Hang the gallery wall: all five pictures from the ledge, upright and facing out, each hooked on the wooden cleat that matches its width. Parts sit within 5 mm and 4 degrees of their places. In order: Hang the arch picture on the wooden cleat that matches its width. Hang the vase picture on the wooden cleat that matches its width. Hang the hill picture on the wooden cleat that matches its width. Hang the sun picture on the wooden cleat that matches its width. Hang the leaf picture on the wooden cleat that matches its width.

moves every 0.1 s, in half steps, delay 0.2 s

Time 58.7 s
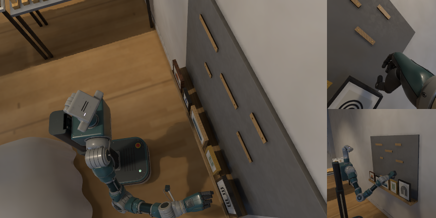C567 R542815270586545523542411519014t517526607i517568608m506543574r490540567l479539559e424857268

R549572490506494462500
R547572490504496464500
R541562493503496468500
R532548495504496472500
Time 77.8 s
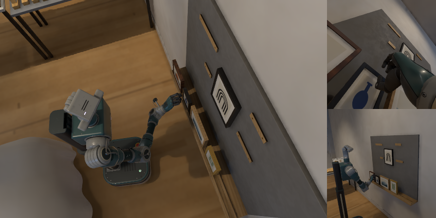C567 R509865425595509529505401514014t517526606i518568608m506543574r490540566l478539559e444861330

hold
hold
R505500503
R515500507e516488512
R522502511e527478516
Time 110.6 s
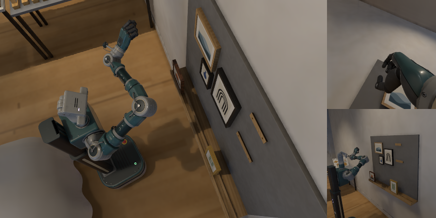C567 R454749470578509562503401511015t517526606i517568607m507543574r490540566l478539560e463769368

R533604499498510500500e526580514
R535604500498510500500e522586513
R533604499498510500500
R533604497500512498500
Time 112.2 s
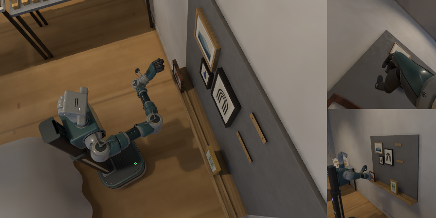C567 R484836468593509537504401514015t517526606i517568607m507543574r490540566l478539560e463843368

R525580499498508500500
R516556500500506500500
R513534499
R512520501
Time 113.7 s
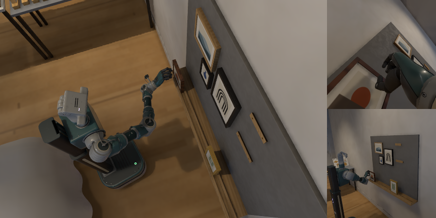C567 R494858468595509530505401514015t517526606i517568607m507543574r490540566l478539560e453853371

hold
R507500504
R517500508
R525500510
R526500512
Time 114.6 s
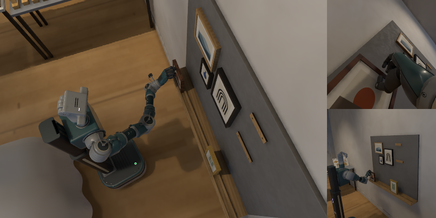C567 R502859471595509530505401514015t517526606i517568607m507543574r490540566l478539560e452851374

hold
R502498498
hold
hold
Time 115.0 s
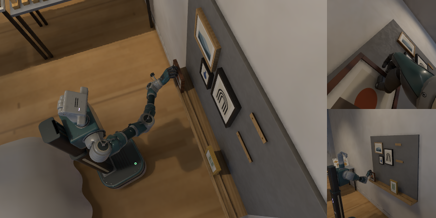C567 R504858472595509530505401514015t517526606i517568607m507543574r490540566l478539560e451850376

Rt500503500i500498500
Rt500505500i500495500
hold
Ri500495500
Ri500495500
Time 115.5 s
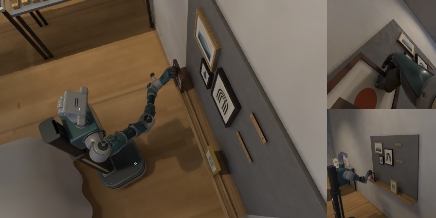C567 R504858472595509530505401514009t517530606i518564607m507543574r490540566l478539560e451850375

Rt500501500i500495500
Rt500502500i500495500
Rt500503500i500495500
Rt500504500i500501500
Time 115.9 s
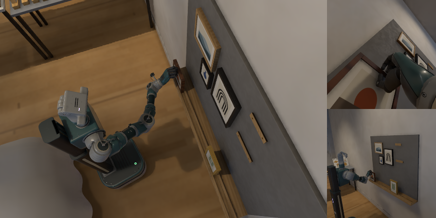C567 R504858472595509530505401514004t517532606i518559608m507543574r490540566l478539560e451850375

Rt501501499i501498498
Rt501504497i501494496m500500498r500500498l501501498
Rt501507496i502490495m500500497r500500497
Rt501508496m500500497r500500497l501500497
Rt501509496i502490496m500500497r500500497l500500497
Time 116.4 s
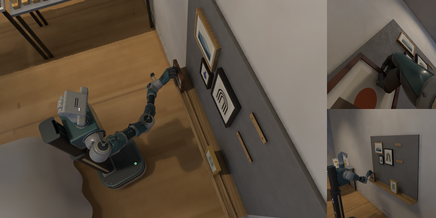C567 R504858472595509530505401514003t518533606i518558608m507543572r490540564l479540558e451850375

Ri501490495m500500497r500500497
Rm500500497r500500497l500500498
Rm500500497r500500497l501501498
R498498500
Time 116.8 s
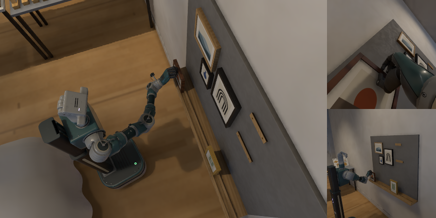C567 R504858472595509530505401514002t518533607i518558608m507543568r490540561l479540555e451850375

R498490500m500500497r500501498l500501498
R498480500
R498464500
R498452500m500501498r499501498l500501498
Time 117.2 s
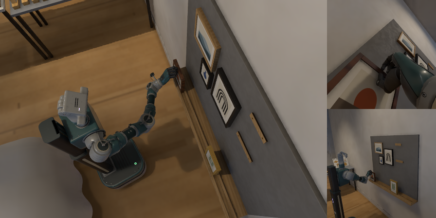C567 R504857472595509530505401514003t518533607i518558608m507543565r491541558l479541553e452850375

R498432500502500500500e531472490
R498414500
R498398498504500501500m500501499r500502499
R498390498
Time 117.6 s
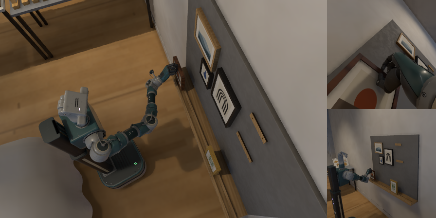C567 R504844472595509530505401514003t518533607i518558608m507544563r490541556l478542551e458845373

R498386500504500499500
R500388498e529444498
R503390488504498501500e535440491
R508394473e538448478
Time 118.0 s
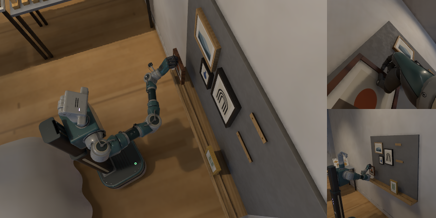C567 R505822472595509530505401511003t518533607i518557608m507545562r490543556l478542551e464836371

R518414445502500500500e543466454
R526436422e546482432
R531462405502500500500e546494414
R533484399e542500405
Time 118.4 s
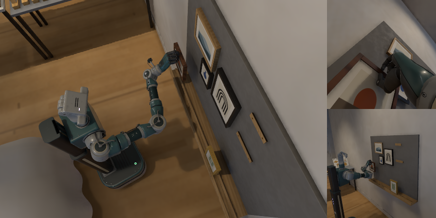C567 R508804462595509530506401510003t518533607i518557608m507545562r490543556l478542551e473828362

R536496395e535504399
R536498395e529500398
R533496397e521500396
R533498397e515498397
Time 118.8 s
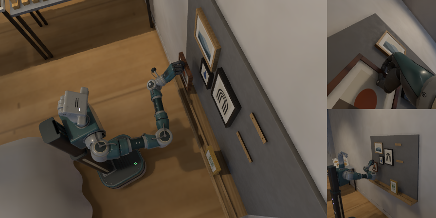C567 R516802440595509531506401509003t518533607i518557608m507545562r490543556l478542551e481829340

R533498397e507498395
R533498397e501492394
R533496397e495488394
R533498399e489486395
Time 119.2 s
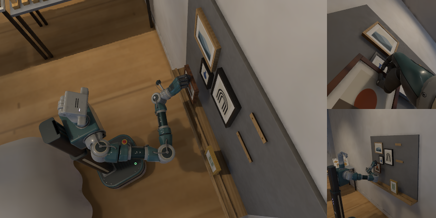C567 R523802418595509531506401509003t518533607i518557608m507545562r490543556l478542551e482828318

R533498397e482486398
R533498397e476482398
R533498397e469480401
R533496397e464476406
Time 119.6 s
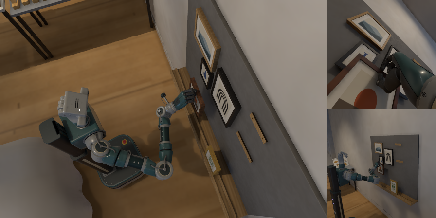C567 R530802397595509531506401509003t518533607i518557608m507545562r490543556l478542551e479824296

R533496397500500498500e459474409
R533496397
R533498397
R533496397
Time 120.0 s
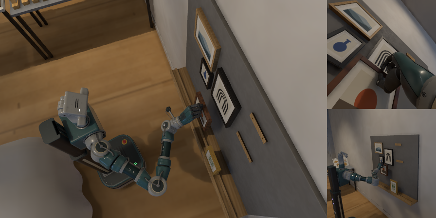C567 R538802375595509531506401509003t518533607i518557608m507545562r490543556l478542551e470819277

R533496397
R533496399
R533498399
R533496397
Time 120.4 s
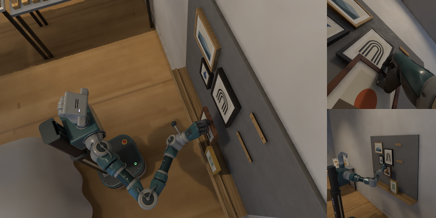C567 R545802353595509531506401509003t518533607i518557608m507545562r490543556l478542551e459814263

R531496396
R531496396
R532498403
R530494412500500498500t500510494i502491495
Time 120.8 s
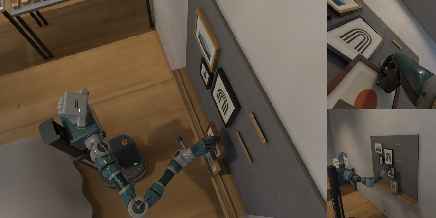C567 R553802331595509531507401509003t518533607i518557608m507545562r490543556l478542551e450809254

R532482438
R535466461
R535458489
R528462504
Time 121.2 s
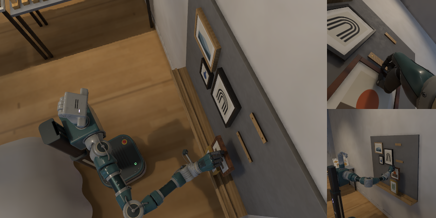C567 R560799317595508531506401509003t517533607i519558608m507545562r490543556l478542551e447807253

R517470508
R507480506
R502488502
R500492502
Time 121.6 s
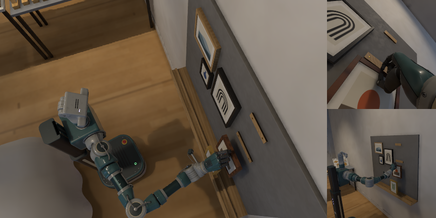C567 R565793317595509531506401509003t517533607i519558608m507545562r490543556l478542551e450808255

hold
hold
hold
hold
hold
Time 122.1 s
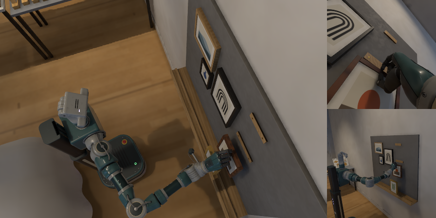C567 R566793317595508530506401509003t517533607i519558608m507545562r490543556l478542551e450808255

R495496503
hold
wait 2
R496488501
R498478502
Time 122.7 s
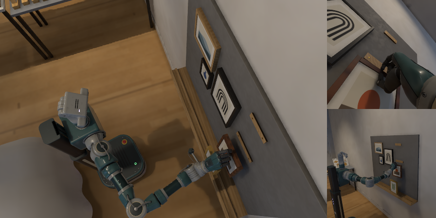C567 R566792318595508530506401509003t517533607i519558608m507545562r490543556l478542551e450808255

R502460502502500500500
R505448503504500499500
R505434503504500499500
R505428503506500499500
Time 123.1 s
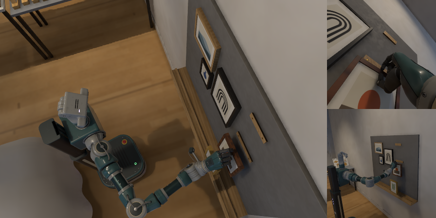C567 R567786318595508531506400507003t517533607i519558608m507545562r490543556l478542551e451808256

R505430503506500499500e516492510
R505440503504500499500
R507456504502500498500
R509474504t502509495
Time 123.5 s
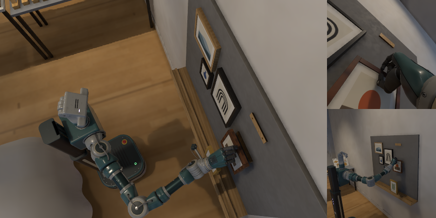C567 R569772318595506531505400504003t517533607i519558608m507545562r490543556l478542551e454807258

R513486507
R513490507
R514494509
R512496509
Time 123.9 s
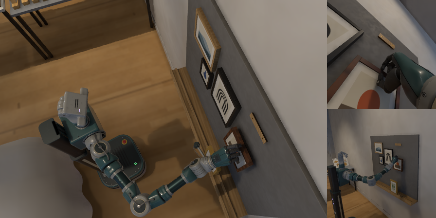C567 R573769319595506531505400503003t517533607i519558608m507545562r490543556l478542551e457808261

R513496507
R509496506
R503496505
hold
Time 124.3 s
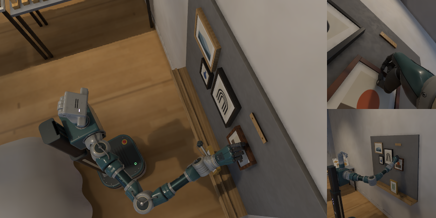C567 R576769320595506531505400503003t517533607i519558608m507545562r490543556l478542551e460809263

hold
R499502504
R499508504
R499516504
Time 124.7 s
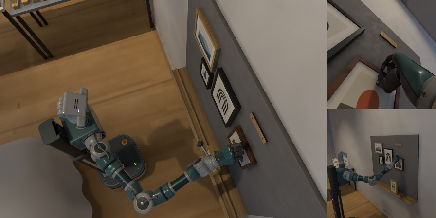C567 R576769320595506531505400503003t517533607i519558608m507545562r490543556l478542551e460809263

R499520504
R499518504
R499516504
hold
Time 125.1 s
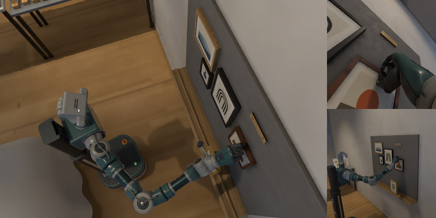C567 R576772320595506531505400503003t518533607i519558608m507545562r490543556l478542551e460809263

hold
hold
R496496501500500500500
hold
hold
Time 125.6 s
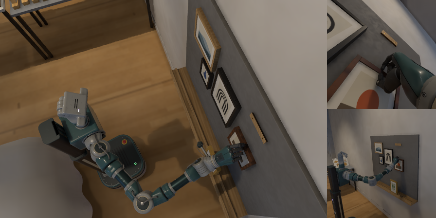C567 R576773321595506531505400503003t517533607i519558608m507545562r490543556l478542551e460810263

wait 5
Rt501507497i501494497
Rt500502499i500498499
Rt500499500i500501500
R496498501t500498500i500502500
Rt500497500i500503500
Rt500497500i500503500
Rt500494500i499507500m500499502r500499502l500499501
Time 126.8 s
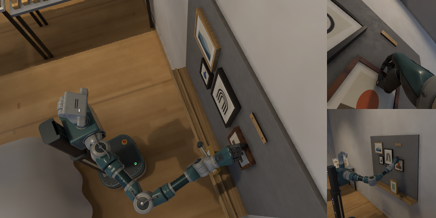C567 R576773320595506531505400503006t518531607i519559608m507545562r490543556l478542551e460809263

R495498503i499507500m500499507r500498504l500498504
Rt500498500m500499509r500497504l500499503
Ri499502500m500499507r500500505l501499505
Rm499500505r500500503
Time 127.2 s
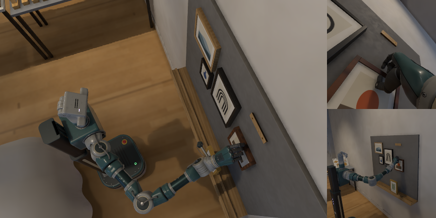C567 R576773321595506531505400503015t517525607i518566608m507544567r490541559l478540553e460809263

Rr500500502l500500503
Rr500500502l500500502
Rm500500501r500500502l500500502
Rr500500502
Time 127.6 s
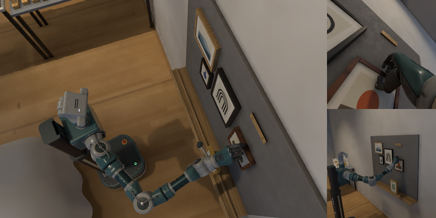C567 R576773321595506531505400503015t518526607i517568608m506544574r490541563l478540558e460809263

R494498501r500500502
R486500497
R473504492
R448510486496500499500
R424518481492500500500r500499501
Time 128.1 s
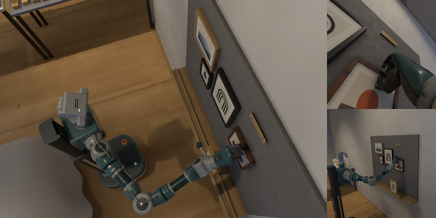C567 R574774320595506531505400503015t518526607i517568608m506543574r490541566l478540559e458809261

R407524475488500499500
R403534476488500499500
R413554485488500499500
R428574492490500500500
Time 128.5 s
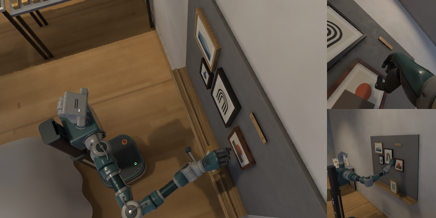C567 R556779315595507530505401510015t518526607i517568608m506543574r490540566l478540559e443803250

R452590502
R472602508
R485608513
R487608513
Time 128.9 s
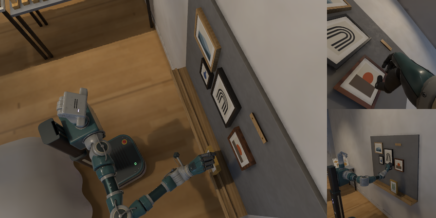C567 R545797314595509529505401514015t518526607i517568608m506543574r490540567l478540559e436799246

R487608513
R487608513
R489606514
R489606514
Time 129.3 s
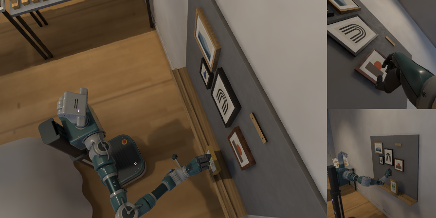C567 R543820316595509530505401514015t518526607i517568608m506543574r490540567l478540559e442804249

R487606513
R487600511
R490584510
R492566508
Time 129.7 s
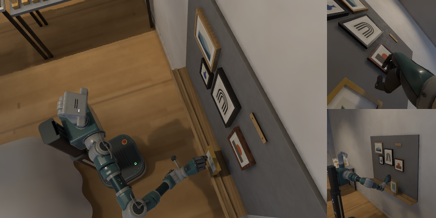C567 R541842319595509530505401514015t518526607i517568608m506543574r490540567l478540559e449812254

R496542507
R503524507
R509508506e512506511
R509502504
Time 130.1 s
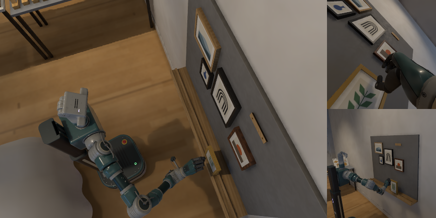C567 R541852320595509530505401514015t518526607i517568608m506543574r490540567l478540559e452818257

R505498503
hold
hold
R500498500
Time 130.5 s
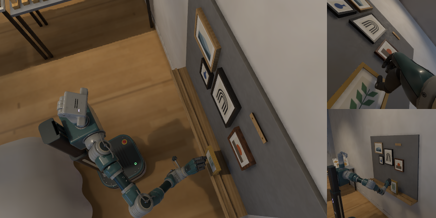C567 R542853321595509530505401514015t518526607i517568608m506543574r490540567l478540559e453819259

R508500500
R518500502
R528502504
R532504503
R530502505
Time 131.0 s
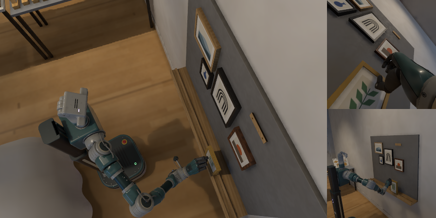C567 R546853321595509530505401514015t518526607i517568608m506543574r490540567l478540559e455820260

R523498505
R519498508
R515498507
R507498504
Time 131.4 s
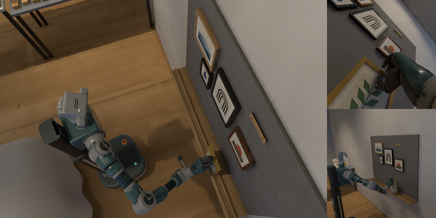C567 R552854322595509530505401514015t518526607i517568608m506543574r490540567l478540559e457822263

hold
hold
R498498502
R498498502
hold
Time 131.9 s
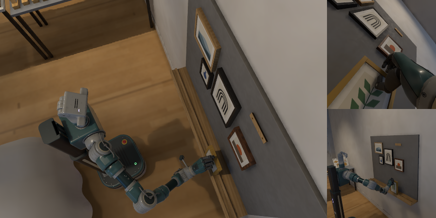C567 R554854322595509530505401514015t518526607i517568608m506543574r490540567l478540559e458823263

hold
R498498502
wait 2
Rt500505500i501495500
hold
Ri501494500
Ri500494500
Rt500501500i500494500
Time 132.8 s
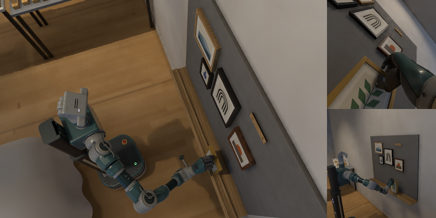C567 R554854322595509530505401514008t518530607i518563608m506543574r490540567l478540559e458823263

Rt500502500i500494500
Rt500503499i500500499
Rt500504500
Rt500501499i501496498r500500499
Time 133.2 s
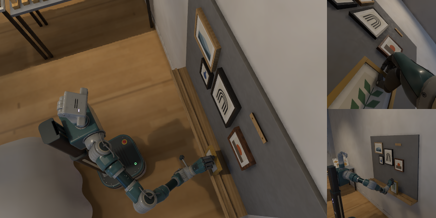C567 R554854322595509530505401514004t518533607i518559609m506543574r490540567l478540559e458823263

Rt501503498i502491497m500500498r500500498l501500499
Rt501506496i502488495m500500497r500500497l501500497
Rt501508495i502489494m500500497r500500497
Rm500500497r500500497l500500498
